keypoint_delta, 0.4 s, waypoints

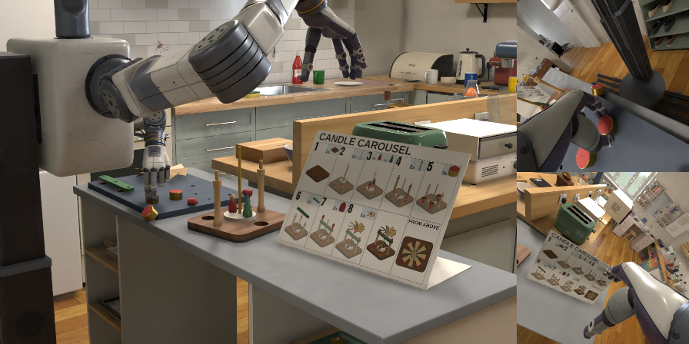R 137 128 1395, 0 100 0, 80 0 60, 96, tips 15 -12 123, 21 106 124, 4 106 125, -13 107 122, -28 104 102. L -307 518 1938, 1 100 0, -13 0 99, 35, tips 15 -21 125, 23 -71 125, 7 -71 126, -10 -40 66, -21 -39 60. Base. Camera 563, 0 23 97, 100 0 0

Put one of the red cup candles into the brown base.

L500499500502501482497501519t501484496i499508498m499508498r500500497l501500497 B500500500
